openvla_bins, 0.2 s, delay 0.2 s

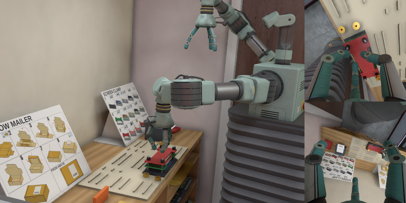R 240 -252 1618, -5 98 20, -53 14 -83, 142, tips 0 -82 147, 71 41 147, -71 41 147. L 33 184 1399, -6 98 20, -97 -10 21, 31, tips 0 23 146, 20 -11 147, -20 -12 147. Base. Camera 577, 6 -98 -20

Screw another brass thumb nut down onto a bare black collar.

128 128 128 128 128 128 255 128 128 128 128 128 128 128 128 128 127 131 115 133 42 110 55 128 128 128 128 128 128 128 128 128 128 128 128
